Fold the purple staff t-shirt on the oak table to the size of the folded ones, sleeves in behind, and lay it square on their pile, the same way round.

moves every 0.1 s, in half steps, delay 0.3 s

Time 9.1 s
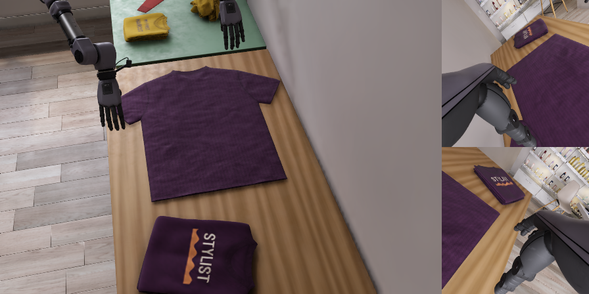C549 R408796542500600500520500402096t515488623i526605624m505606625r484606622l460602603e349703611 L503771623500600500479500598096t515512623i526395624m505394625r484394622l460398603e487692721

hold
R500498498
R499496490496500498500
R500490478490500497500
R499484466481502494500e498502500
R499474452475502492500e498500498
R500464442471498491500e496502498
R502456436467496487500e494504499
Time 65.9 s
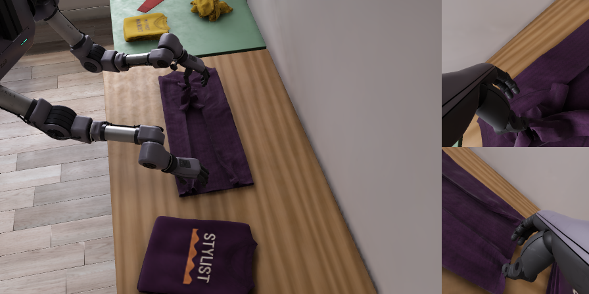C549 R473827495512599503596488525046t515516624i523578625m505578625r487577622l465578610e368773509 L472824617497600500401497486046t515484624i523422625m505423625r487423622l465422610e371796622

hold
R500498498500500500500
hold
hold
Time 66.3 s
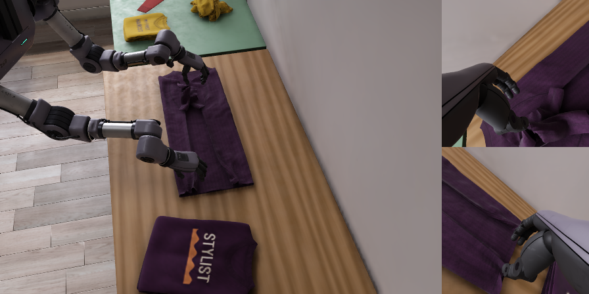C549 R472823497511599504596488527046t515516624i523578625m505578625r487577622l465578610e368774510 L471820616499600500400499490046t515484624i523422625m505423625r487423622l465422610e371797622

hold
R502494500 L500494500
R502484500e502484500 L500484500e498486500
R500474500e500470500 L500472500e498472500
R500464500e500460500 L502464500e498460500
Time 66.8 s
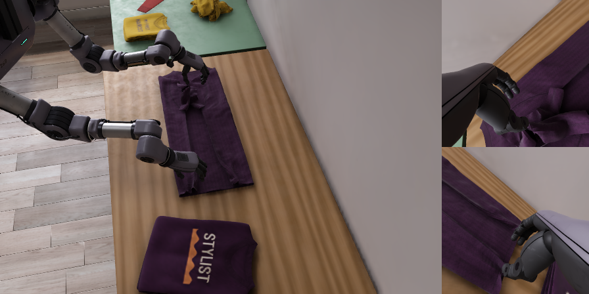C549 R472822496511599503596488527046t515516624i523578625m505578625r487577622l465578610e367774510 L471820616499600500401499490046t515484624i523422625m505423625r487423622l465422610e371796622

R500458500e500458500 L500458500e500458500
R500448500e500456500 L500448500e502456500
R500448500e500458500 L500450500e502458500
R500456500e500458500 L500454500e500458500
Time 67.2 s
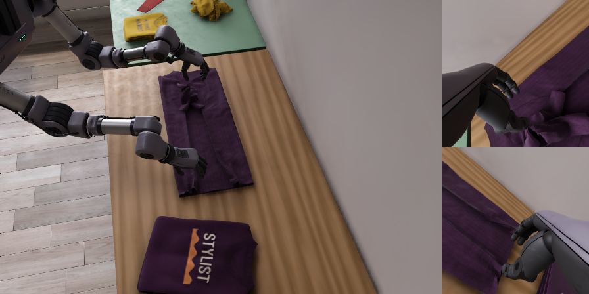C549 R472816497511599503596488527046t515516624i523578625m505578625r487577622l465578610e367767510 L471814616499600500401499490046t515484624i523422625m505423625r487423622l465422610e371789622

R500462500e500458500 L500460500e498460500
R500458500e500458500 L500458500e500458500
R500458500e500460500 L500458500e500460500
R500460500e500460500 L500460500e498460500
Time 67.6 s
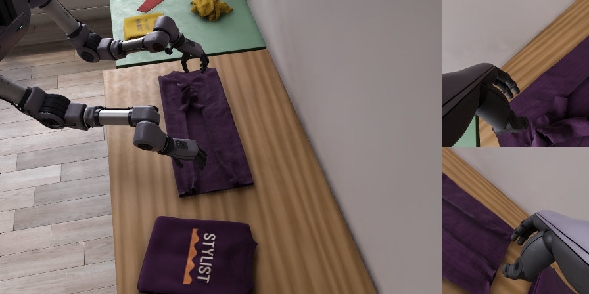C549 R472804497511599503596488527046t515516624i523578625m505578625r487577622l465578610e368757510 L471802616499600500401499490046t515484624i523422625m505423625r487423622l465422610e371779622

R500462500e500460500 L500460500e498462500
R500462500e500460500 L500462500e498462500
R500458500e500460500 L500458500e500460500
R500460500e500460500 L500462500e498460500
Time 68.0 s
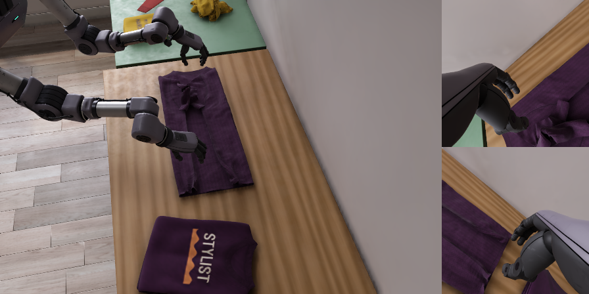C549 R472796497511599503596488527046t515516624i523578625m505578625r487577622l465578610e368749510 L471794616499600500401499490046t515484624i523422625m505423625r487423622l465422610e371771622

R500462500e500460500 L500462500e498460500
R500462500e500460500 L500460500e498460500
R500462500e500460500 L500462500e498462500
R500460500e500460500 L500460500e498460500
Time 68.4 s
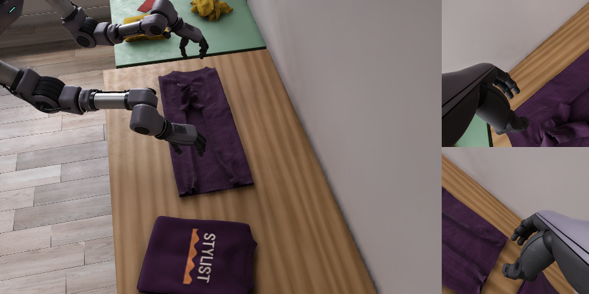C549 R472787497511599503596488527046t515516624i523578625m505578625r487577622l465578610e368740510 L471786616499600500401499490046t515484624i523422625m505423625r487423622l465422610e371762622

R500462500e500460500 L500462500e498460500
R500460500e500460500 L500460500e500460500
R500460500e500460500 L500460500e500460500
R500464500e500460498 L500466500e498460500
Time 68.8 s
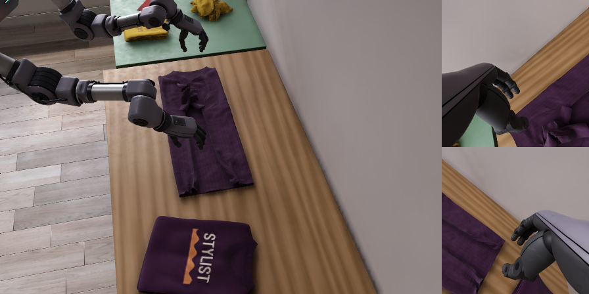C549 R472778497511599503596488527046t515516624i523578625m505578625r487577622l465578610e368731510 L471776616499600500401499490046t515484624i523422625m505423625r487423622l465422610e371753622

R500474500e500462498 L500474500e496464500
R500488498e500478498 L500488500e496480500
hold
hold
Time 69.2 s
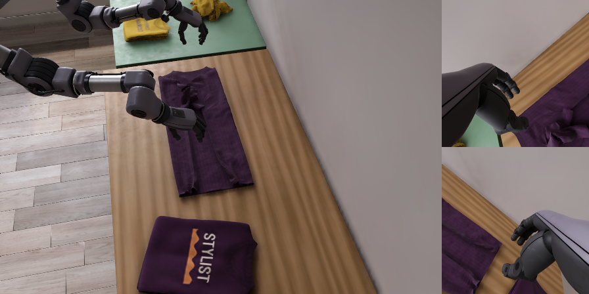C549 R472771497511599503596488527046t515516624i523578625m505578625r487577622l465578610e368722510 L471769616499600500400499490046t515484624i523422625m505423625r487423622l465422610e371745622

R500498502
hold
hold
R490504501500496500500 L490504503500498498500t500496500i500503500m500503500r500503500l500502500
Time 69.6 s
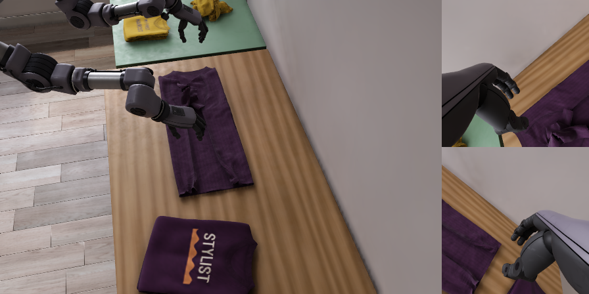C549 R472770496511599503596488527046t515516624i523578625m505578625r487577622l465578610e368722510 L471768616499600500401499490046t515484624i523422625m505423625r487423622l465422610e371744622

R482512502500492500500 L479510508500496498500t500493500i499506500m500506500r501507500l501506500
R472520505500490500500 L467520511502494498500t500490500i499509500m500509500r501510500l502509500
R467522507500488500500 L463522514502492498500t500489500i499510500m500511500r501511500l502510500
R461526508500486500500 L455528517500490498500t500493500m500504500r500504500
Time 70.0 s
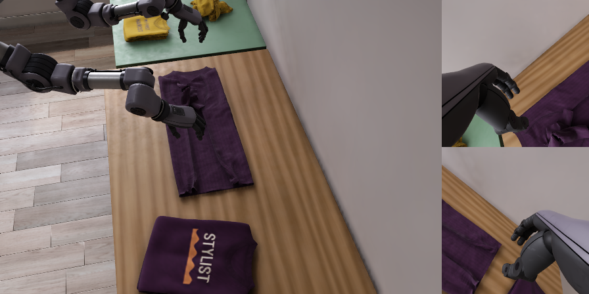C549 R470771497511599504595488529046t515516624i523578625m505578625r487577622l465578610e366723510 L469769617500600500401500489041t515481625i523425625m505426625r487425622l466424610e368745623

R455532509500482500500 L448532521500488498500t500495499i500502500m500501500r500504500l501505500
R449536509500480500500 L442536522502488498500t499500500m500501500l500502500
R444538508500480502500 L436538524502486498500t500498500i500503500m500505500r500503500l501503500
R441542510500478502500 L430544527502484496500t500498500i500502500m500501500r500502500
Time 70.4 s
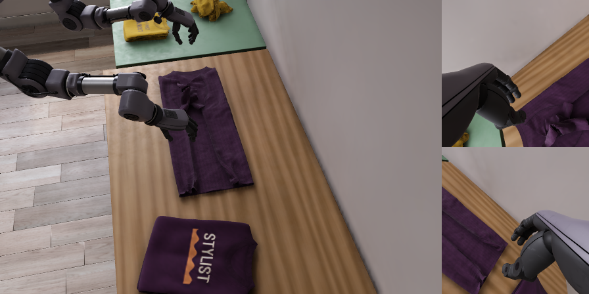C549 R463776498511599504592488538046t515516624i523578625m505578625r487577622l465578610e360730511 L462774620502600501402502483022t515471625i522434625m505434625r488434622l468434610e357749626

R439544512500476500500 L426546527502484496500t501488497i499507499m500502499
R433548513500474500500 L422548528502484496500t500499500i500501500m500501500
R431548511500474502500 L421550530502482496500t500499500m500501500
R431548511500472502500 L419550532502482496500t500495498i500503499m500503499
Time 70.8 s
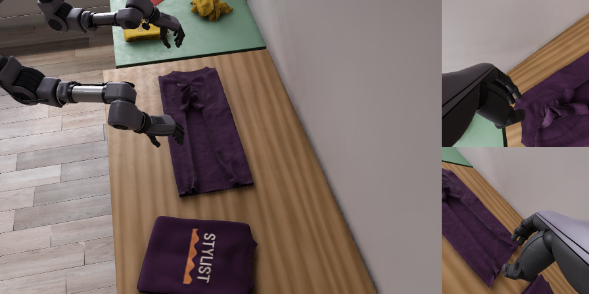C549 R451785501510599506585488552046t515516624i523578625m505578625r487577622l465578610e351737511 L447783626504600502404505472018t515469624i522436625m505436625r488437622l469437610e340752630

R429550513500472500500 L419550532504482496500t500502500i500499500m500499500
R427552513500472500500 L417552532504482496500t500497499i500502500m500501500
R431548511500474502500 L419552530502482496500t501494499i500503500m500502500
R435546511500474502500 L422548528502484496500t501491498i500505499
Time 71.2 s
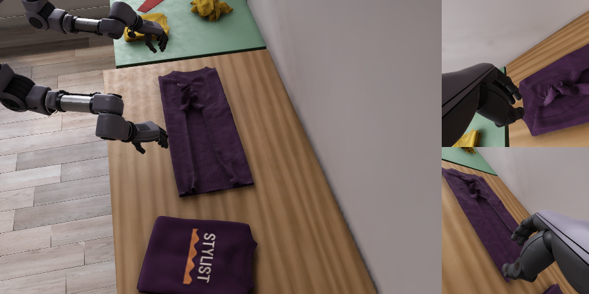C549 R436795503508599507572489568046t515516624i523578625m505578625r487577622l465578610e341744510 L430794632507600504409508459009t515463623i522439624m505438624r488438622l469437610e321751634

R435546513500476500500 L424548528502484498500t500506502i500498501m500500501
R439542512500478500500 L430544527502484498500
R445540510500478502500 L434540527502484496500
R451536509500480502500 L440536524502486496500i500499500m500499500
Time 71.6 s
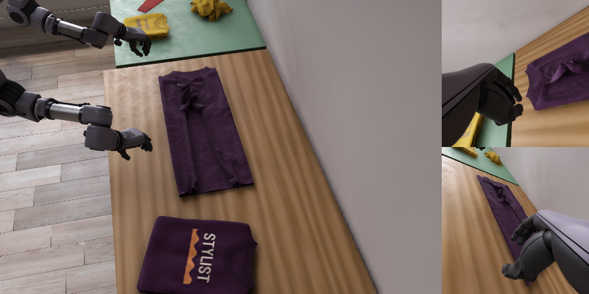C549 R419807507507599509555489582046t515516624i523578625m505578625r487577622l465578610e332747510 L411806640510599507416512447003t516459622i521442624m505440625r488438622l469437610e306747637

R453532509500482500500 L446534521500488498500
R459528508500484500500 L454530519500490498500
R466524505500486502500 L461524514502492498500
R474520505500490502500 L469520511502494498500
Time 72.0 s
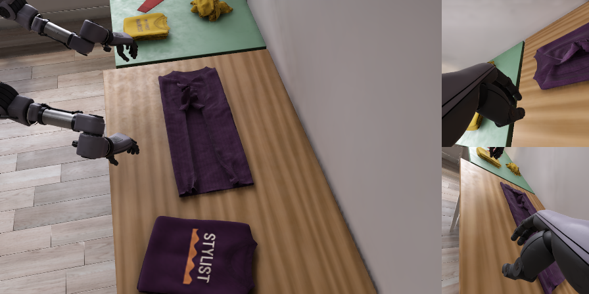C549 R409814509505599510544489589046t515516624i523578625m505578625r487577622l465578610e326749510 L399813645511599509422514439014t515468624i522438625m505438626r488438622l469437610e297743639

R480514504500494500500 L477514508500496500500
R488508503500496500500 L486508505500496500500
L496502502
L502500500500500500500
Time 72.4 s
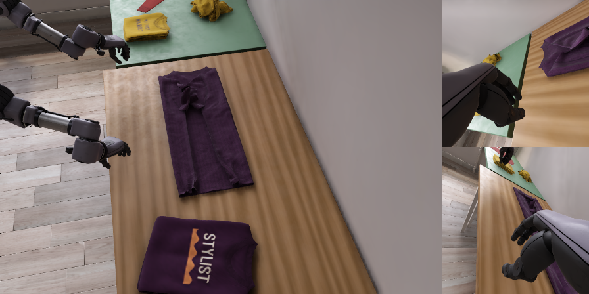C549 R402819510504599510535489593046t515516624i523578625m505578625r487577622l465578610e324750510 L391818648512599510426516435015t515468624i522438625m505438625r488438622l469437610e293741640

hold
B500500499
B502503492
B507509479
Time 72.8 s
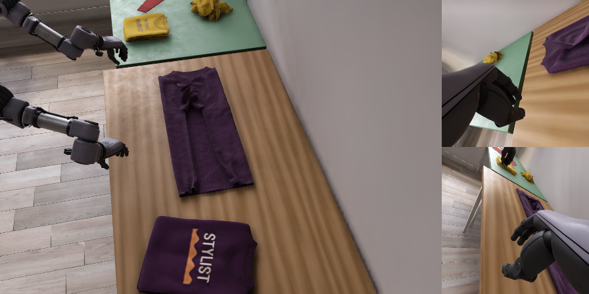C549 R401820510503599510534489593046t515516624i523578625m505578625r487577622l465578610e324750510 L390819648512599510426516434015t515468624i522438625m505438625r488438622l469437610e293741640

B514515463
B519520449
B522524439
B525526432
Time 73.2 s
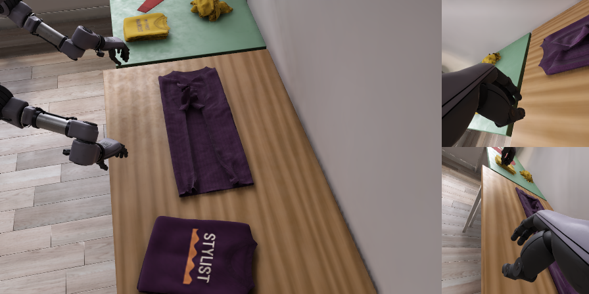C549 R400820508504599510538489592046t515516624i523578625m505578625r487577622l465578610e324750512 L395819647512599510424516437015t515468624i522438625m505438625r488438622l469437610e301741643

B526527429
B525527431
B524526433
B522522442
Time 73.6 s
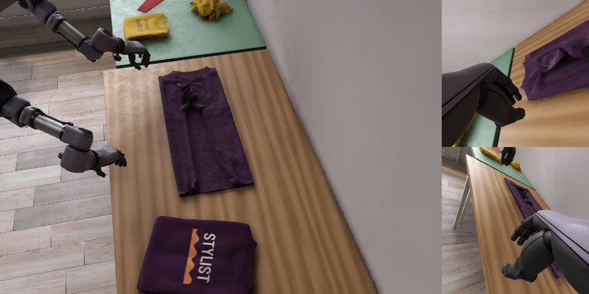C549 R401820498506599509555489583046t515516624i523578625m505578625r487577622l465578610e326750517 L422819635514599508413516453015t515468624i522438625m505438625r488438622l469437610e329741650

B517517454
B512513466
B506507482
hold
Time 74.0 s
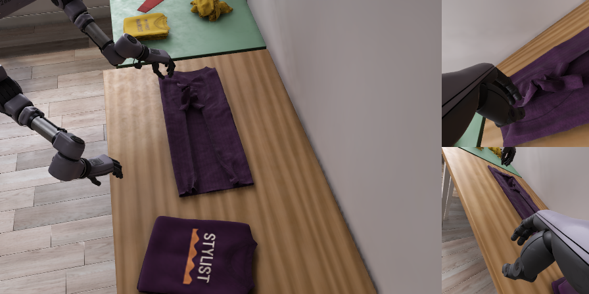C549 R399820489507599508569489571046t515516624i523578625m505578625r487577622l465578610e328750520 L445819619515599505406516470015t515468624i522438625m505438625r488438622l469437610e355741651

hold
hold
hold
hold
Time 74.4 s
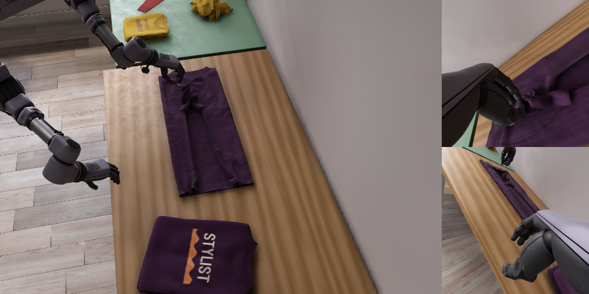C549 R398820486508599507573489568046t515516624i523578625m505578625r487577622l465578610e329750521 L450819614515599504405516474015t515468624i522438625m505438625r488438622l469437610e360741651

hold
L498506500
L496512498
L492520497
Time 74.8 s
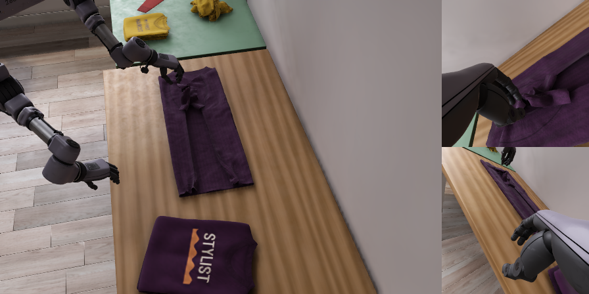C549 R397820486508599507573489568046t515516624i523578625m505578625r487577622l465578610e329750521 L450819614515599504405516474015t515468624i522438625m505438625r488438622l469437610e360741651

L490524497
L490530497
L492532497
L492536497
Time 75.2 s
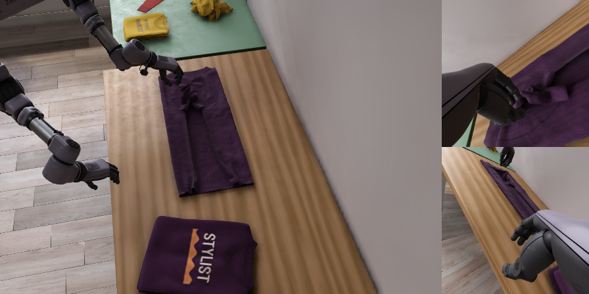C549 R398820486508599507573489568046t515516624i523578625m505578625r487577622l465578610e329750521 L449823614515599504405516474015t515468624i522438625m505438625r488438622l469437610e360742649

L494538499
L498538498
L502534500
L502530502
